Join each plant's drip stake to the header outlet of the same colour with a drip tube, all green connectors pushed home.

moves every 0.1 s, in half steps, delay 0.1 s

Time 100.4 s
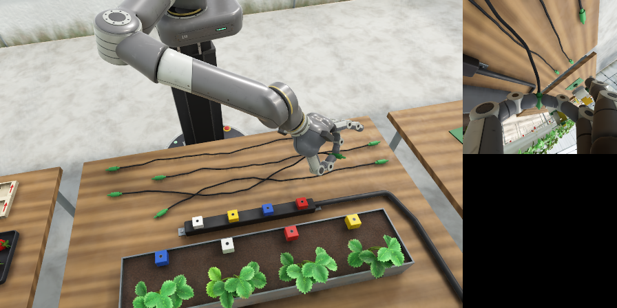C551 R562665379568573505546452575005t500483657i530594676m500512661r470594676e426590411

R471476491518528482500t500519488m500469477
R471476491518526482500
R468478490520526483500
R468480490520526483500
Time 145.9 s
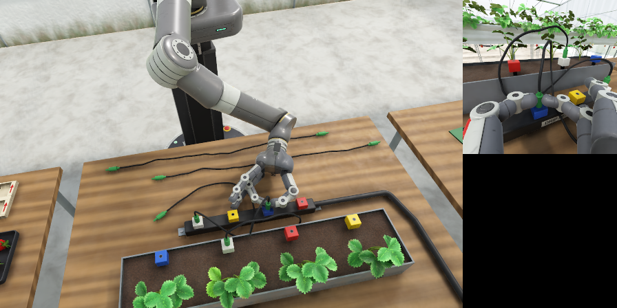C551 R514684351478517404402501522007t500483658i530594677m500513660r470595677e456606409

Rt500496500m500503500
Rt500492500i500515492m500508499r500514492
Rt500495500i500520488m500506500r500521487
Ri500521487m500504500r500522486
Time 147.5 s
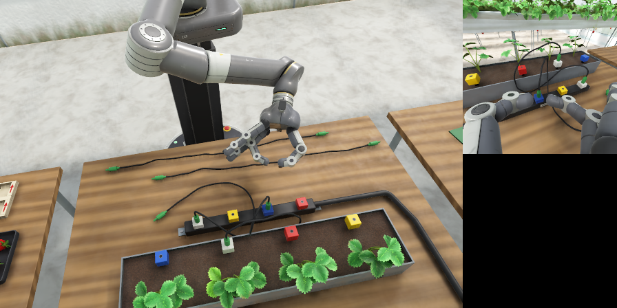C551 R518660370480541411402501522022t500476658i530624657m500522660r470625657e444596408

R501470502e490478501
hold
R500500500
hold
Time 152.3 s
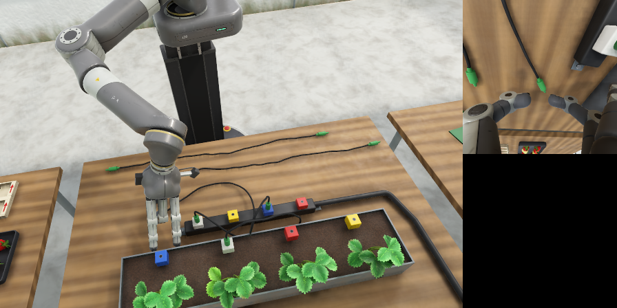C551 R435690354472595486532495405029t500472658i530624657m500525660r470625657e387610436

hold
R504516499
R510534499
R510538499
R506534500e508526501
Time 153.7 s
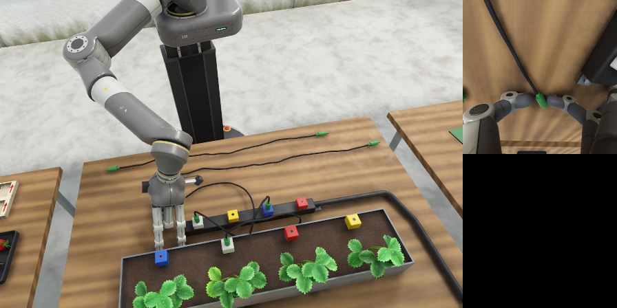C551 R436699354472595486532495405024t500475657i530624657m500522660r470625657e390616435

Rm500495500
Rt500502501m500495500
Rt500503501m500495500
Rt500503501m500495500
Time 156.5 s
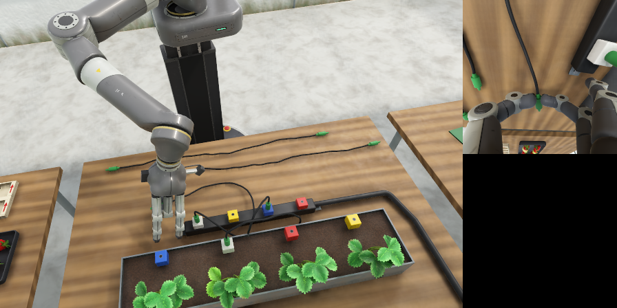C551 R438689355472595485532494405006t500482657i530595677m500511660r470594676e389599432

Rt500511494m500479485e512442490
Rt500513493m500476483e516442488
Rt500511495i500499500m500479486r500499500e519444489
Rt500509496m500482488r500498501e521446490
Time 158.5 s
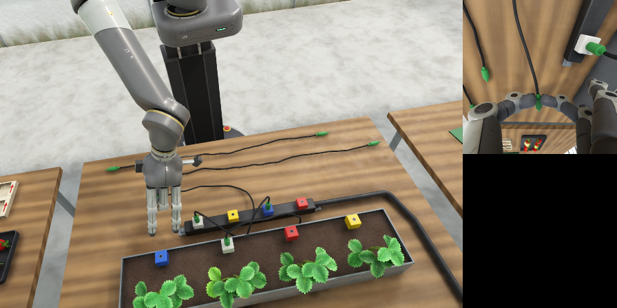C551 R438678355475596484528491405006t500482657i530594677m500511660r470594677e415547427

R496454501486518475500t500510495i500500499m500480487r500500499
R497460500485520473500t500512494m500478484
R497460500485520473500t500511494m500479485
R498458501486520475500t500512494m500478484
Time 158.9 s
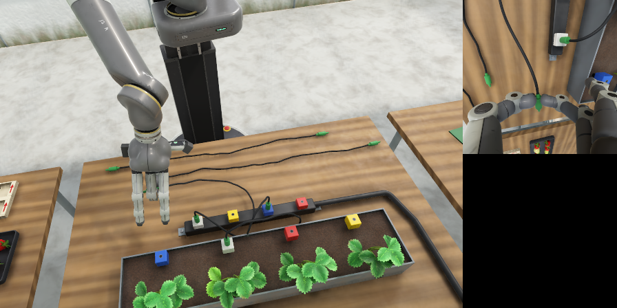C551 R438667355491596475511476403006t500482657i530594676m500511660r470594676e407538437

R497460503488520474500t500510495i500499501m500480487r500499501
R497460500487518472500t500509496m500481488
R497460500485518473500t500510495m500480486
R497460500485520473500t500512494i500501500m500478484
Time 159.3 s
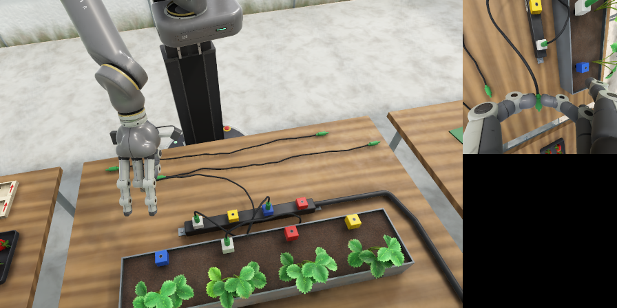C551 R438658355505594465491466406006t500482657i530594677m500511661r470594677e400533448

R499460498485520473500t500511494i500499500m500479485
R499460498485520473500t500512494i500500499m500478484
R500462497485518473500t500511494i500499500m500479485
R502462496485518473500t500512494i500501500m500478484
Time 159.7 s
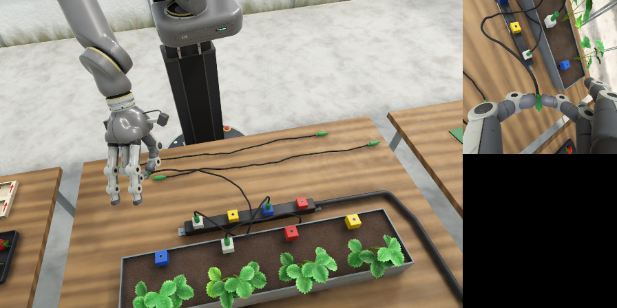C551 R438649355517587453469460414006t500482657i530593677m500511660r470593677e395529458

R502464493485520473500t500510495m500480486
R501466486485520473500t500508497i500499501m500483489
R504472480485518473500t500507497i500499500m500485490
R508482472485518473500r500501500
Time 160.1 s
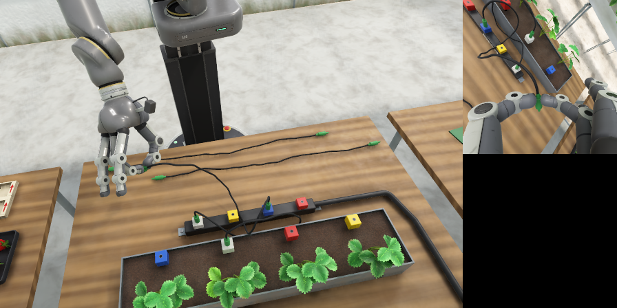C551 R439640352526576441449459425006t500482657i530593677m500511661r470593677e394525464

R510490465485520473500i500501499
R510494462485520473500t500508496m500483489r500501499
R509496461485520473500t500510495m500480486
R504500462485520473500t500512494i500501500m500478484
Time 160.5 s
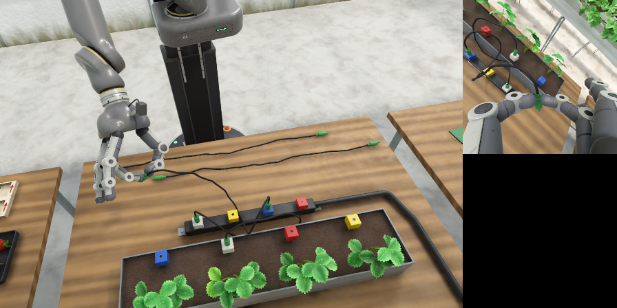C551 R441638344530563429430464438006t500482657i530594676m500511661r470594677e405520459

R506504461485520476500t500514492m500475481e506524464
R509506461485520476500t500515491m500472478e499530462
R507508462483520475500t500517490m500470476
R507508462485520473500
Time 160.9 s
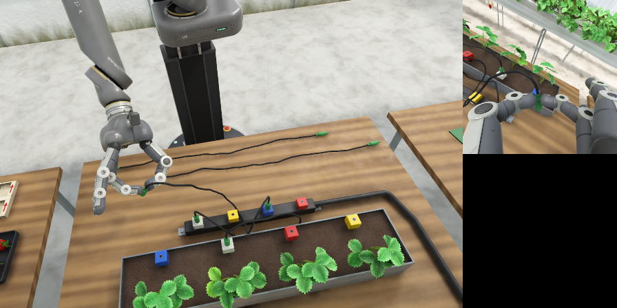C551 R443638335530549418416473453006t500482657i530595676m500511660r470594676e406525450

R510512462485520473500t500519490m500468476
R510512462483520475500
R510514462483520475500t500517491m500471478e489556459
R508516464485520473500t500518489m500468474e487562461
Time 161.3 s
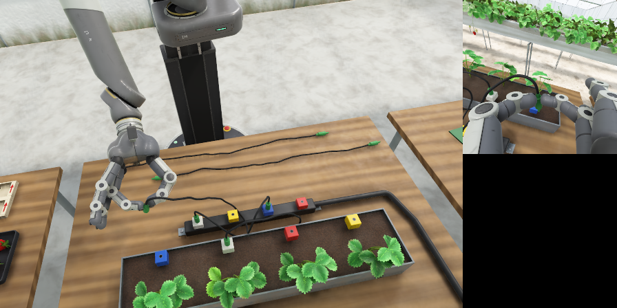C551 R444641326525533409406486469005t500483657i530595676m500511661r470594676e405534441

R508518464485520473500e492564460
R510522465485520473500t500517490i500499500m500470476r500499501e496570459
R508530467485520476500m500469475e500574457
R507548465488516484500t500518489m500468474e503580458
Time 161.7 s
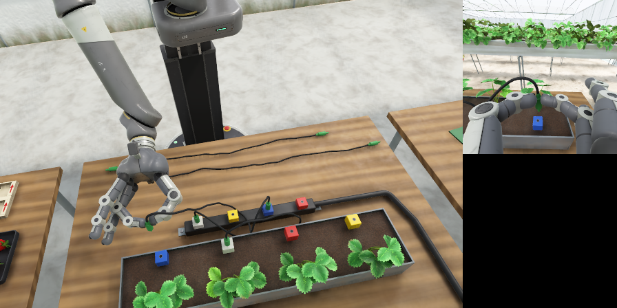C551 R446645318516519403401504485005t500483657i530594676m500511661r470594676e403549433

R505560469494510490500i500501500e503582463
R504556480498504494500r500501500
R501540492
R502522499
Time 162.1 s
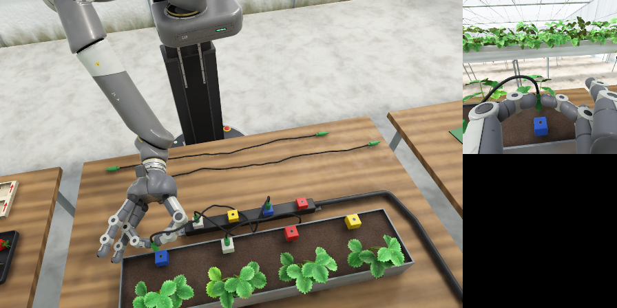C551 R447657312511514402401510491005t500483657i530595676m500511661r470594677e404565425

R500510500t500515491i500498501m500472478r500499500
R500504500t500512494i500494502m500477483r500496501
Rt500508496m500482487
Ri500498501m500483488
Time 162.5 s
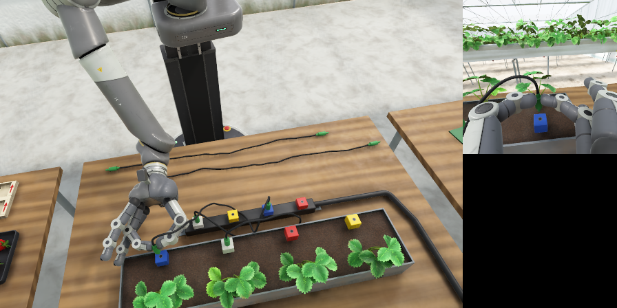C551 R447659312511514402401510491005t500482657i530591678m500511661r470592677e404568424

Ri500502499r500501500
R500500500t500510495i500503499m500483489r500502499
R500508503497500503500
R498514504494500505500i500502499r500502499
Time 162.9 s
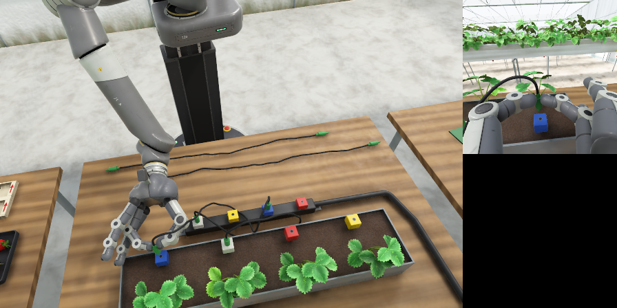C551 R447659312511513401401510491006t500482657i530592677m500511661r470592677e405568424

R500518503t500511495i500502499m500481488
R500516500t500510495m500482489
R501514502
R500512500
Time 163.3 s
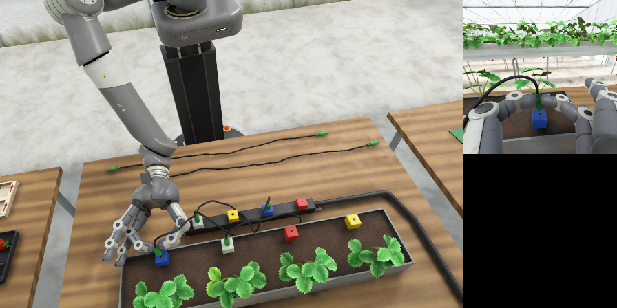C551 R447663313511511401401508490006t500482658i530594676m500511662r470594677e405572422

R500512500
R500512500e494516500
R500512500
R501510502t500511494m500481488
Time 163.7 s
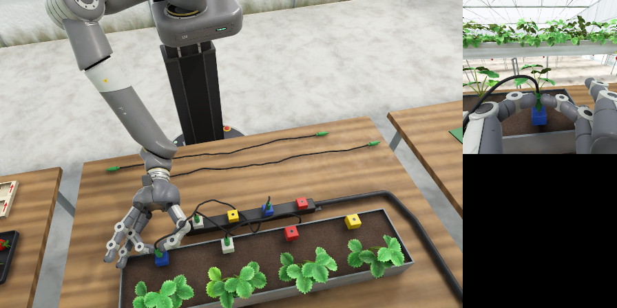C551 R446665312510511401401508491005t500482658i530594676m500511661r470594677e405574422

R503510500t500513493m500478485
Rt500515492m500475483
Rt500517490m500472480
Rt500519489m500470478
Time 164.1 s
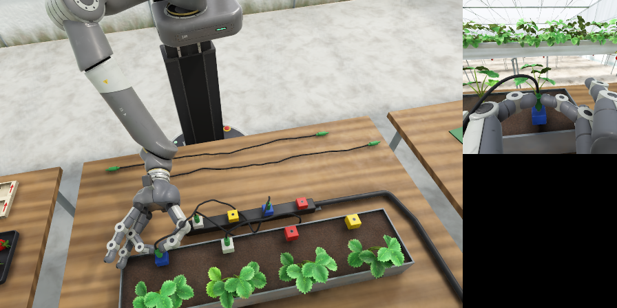C551 R446665312510511401401508491005t500482658i530594676m500511661r470594677e405575422

R501510502t500520487m500467474
R501512502
R503516503t500520487
R501520504
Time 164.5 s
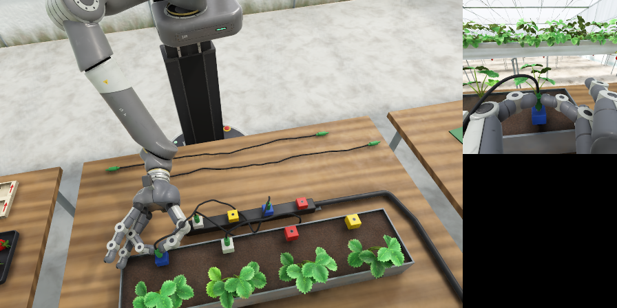C551 R446666312510511401401508491005t500483658i530594676m500511661r470594677e405575422

R501520502
R503522503
R503526503
R501530504
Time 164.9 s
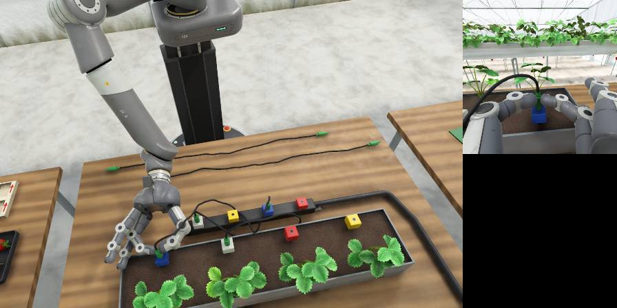C551 R446667312510510401401508491005t500483658i530594676m500511661r470594677e405576421

R502532506
R502534506
R502536506
hold
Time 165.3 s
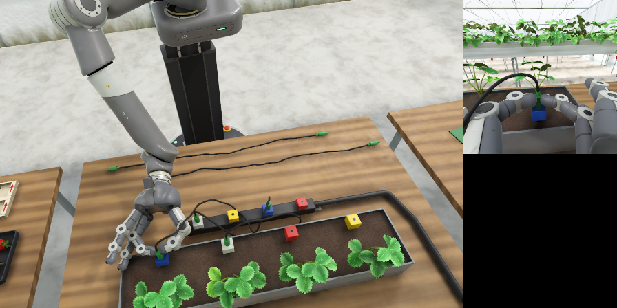C551 R446668312510510401401508491005t500483658i530594676m500511662r470594677e405578421

R502528506
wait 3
R503520503
R503512503
R503504503
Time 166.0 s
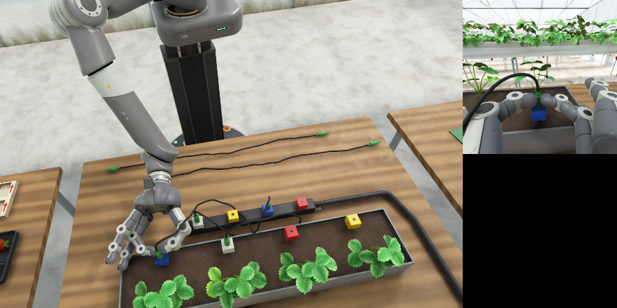C551 R446668312510510401401507491005t500483658i530594676m500511662r470594677e405578421

R501498502
R501496502
hold
hold
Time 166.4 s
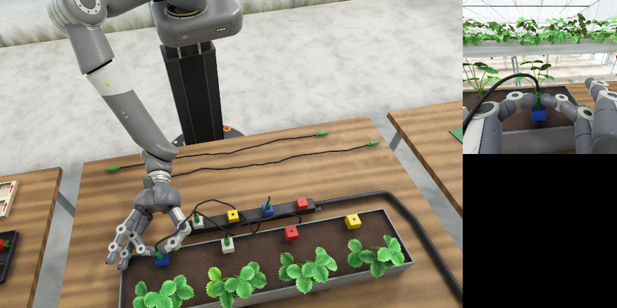C551 R446668312510512401401507490005t500483658i530594676m500511662r470594677e405576421

R501500502t500511494m500481489
R500502503t500499500m500499500
Rt500498500m500501500
Rt500497500m500503500
Rt500496499m500503499
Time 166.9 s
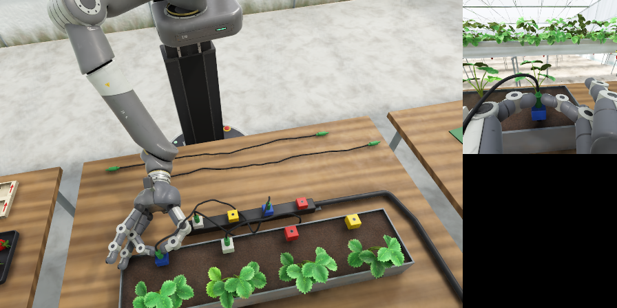C551 R446668313510511401401508490008t500481658i530594676m500512662r470594677e405576421

Rt500493500i500509496m500510499r500509496
Rt500495500i500519489m500510499r500517491
Rt500498500i500520489m500507499r500517491
Ri500519487m500502499r500516489
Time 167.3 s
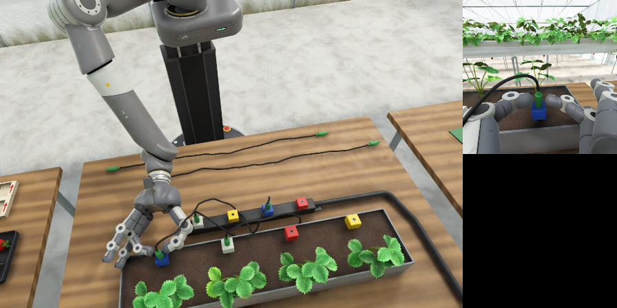C551 R446668313511511401401508490022t500476658i530606670m500521661r470606671e405577421

R497500503i500513491r500514490
R497498518i500508493r500511491e488496508
R496492538r500507494e480486514
R496476554i500503498
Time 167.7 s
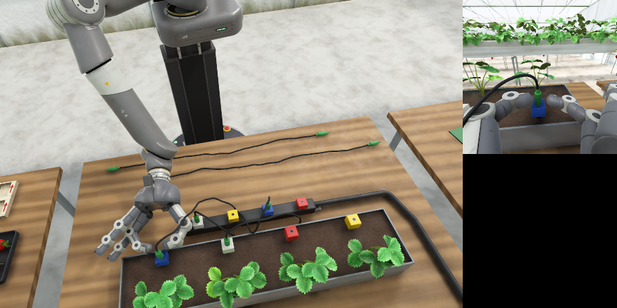C551 R446668316510512401401508490023t500476658i530623659m500522660r470622659e404576422

R494460558501500502500r500502498
R495442552513500502500e479418540
R495428541524500503500e485388553
R498420531528498502500e509368556
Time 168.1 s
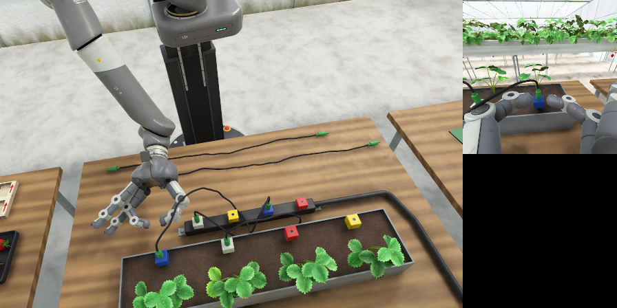C551 R444658327510518402401507491023t500476658i530625657m500522660r470624657e400564428

R500422521531498502500e530366559
R502430514528500502500e535386557
R501440510521500503500
R500462506513500502500
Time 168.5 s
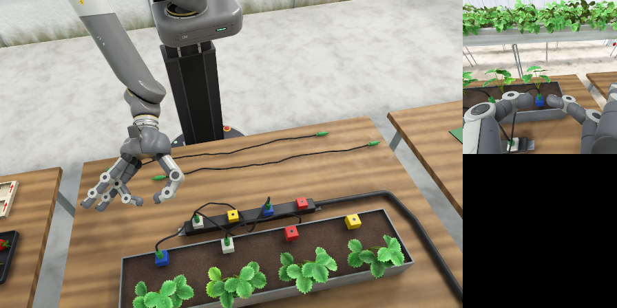C551 R444642332510538408401507493023t500476658i530625657m500522660r470624657e404537440

hold
R499498498
hold
R500498500
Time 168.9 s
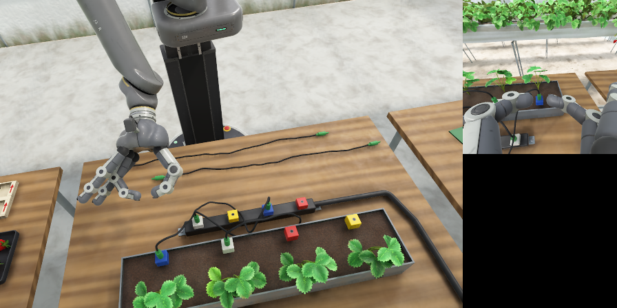C551 R444639333509542410400507493023t500476658i530625657m500522660r470624657e408530444

hold
R500498506500498500500m500499500
R497490524503496503500t500503499i500498502m500495498r500498502
R494482542507492508500t500501500i500499500m500499500r500501500e516458534
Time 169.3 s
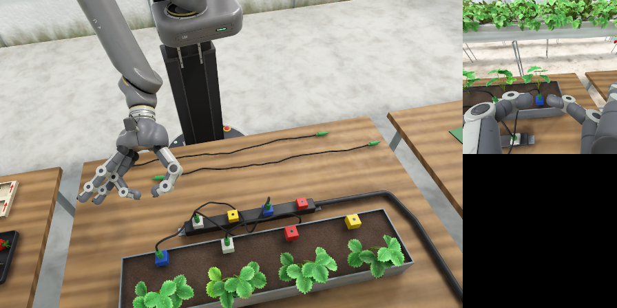C551 R444639334510542410401506492022t500476658i530625657m500521660r470624657e407530445

R495480549510484515500t500503499i500498501m500495498r500497502e531444542
R492484546514478522500t500501501i500501499m500501501r500500499e538442544
R492488543517476523500i500503497r500502498e542446543
R491490545517476523500i500503497r500503497e538454544
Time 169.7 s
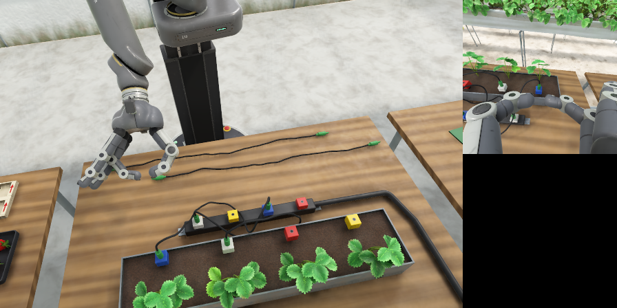C551 R442635344515551415402495479017t500478658i530620661m500519659r470620661e413519453

R491490545518476524500i500505496e521464546
R488492544518478524500i500503497r500505496
R488494544517478523500r500503497
R488496544517476523500i500505496
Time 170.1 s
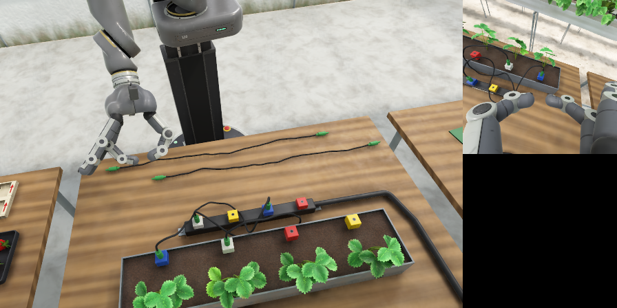C551 R440633355519564426410481461019t500478658i530620661m500520660r470621661e419510463

R488498544517476523500i500505496r500505496
R488498544517476523500r500505496
R490500543517476523500i500503497
R488502542517476523500r500503497e435520540
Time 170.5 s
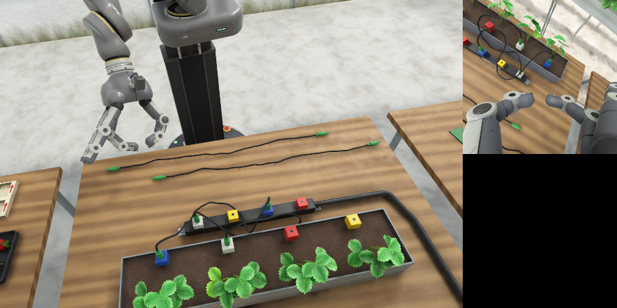C551 R438633365519576438423472443019t500478658i530623658m500520660r470623659e414508473

R486502541517476523500e442520537
R488504542517476523500e454518529
R488506542517478523500e467514520
R489512539518478521500e479510510
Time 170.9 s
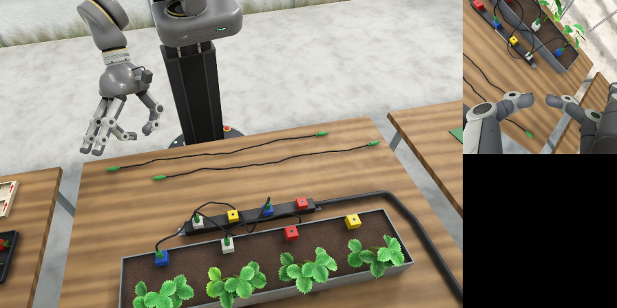C551 R434634375514586451440468427019t500478658i530624657m500520660r470624657e403511481

R489520536518476521500
R489528533517476523500
R490534525517476523500
R492540518517478523500
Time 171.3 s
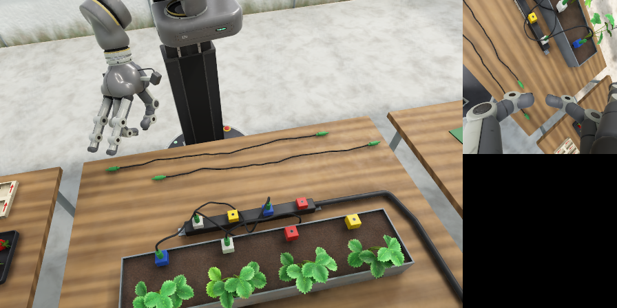C551 R431639383506593464460469414019t500478658i530624657m500520660r470624657e400513481

R495544512517478523500
R499546508515478524500e519510442
R500546506515476524500e527510437
R500546503517476525500
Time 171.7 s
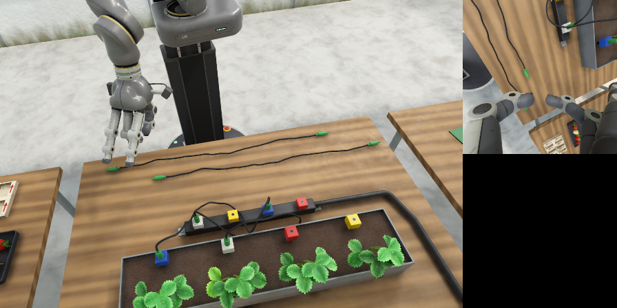C551 R430649386495597475482475405019t500478658i530624657m500520660r470624657e402516471

R500546503517478525500
R500546503515478524500
R503546500515478524500
R503554500515478521500
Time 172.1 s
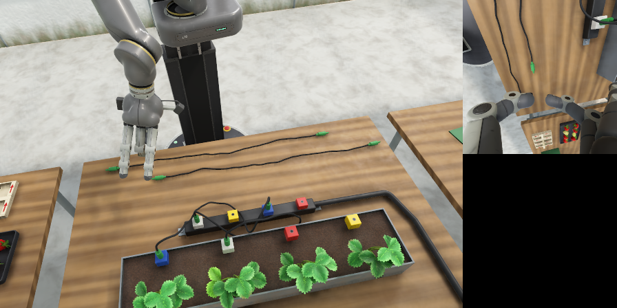C551 R429660387481597485503486401019t500478658i530624657m500520660r470624657e406521457

R503572500513482518500
R501586502508488512500e507562431
R501590502502494506500e497566442
R500584503e496562453
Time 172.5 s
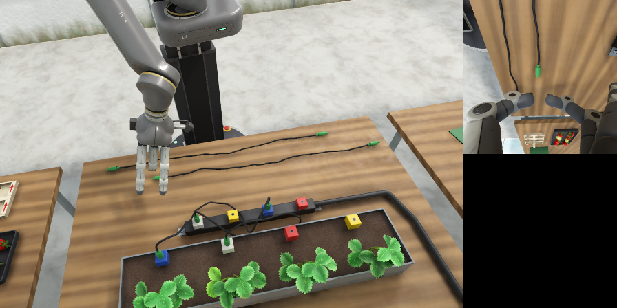C551 R429677387471595491516495401019t500478658i530624657m500520660r470625657e409532441

R500566503e497550466
R500546500e496536477
R502522499
hold
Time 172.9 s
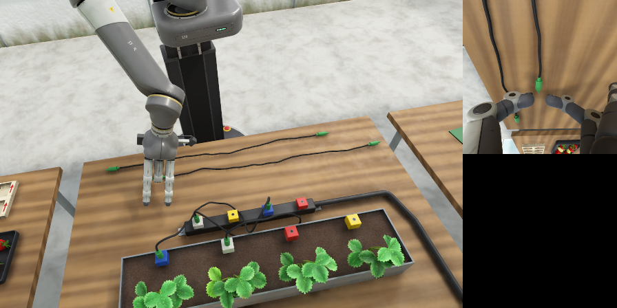C551 R429690387471595491516495401019t500478658i530624657m500520660r470624657e408543433

hold
hold
hold
R504516502
R508534501
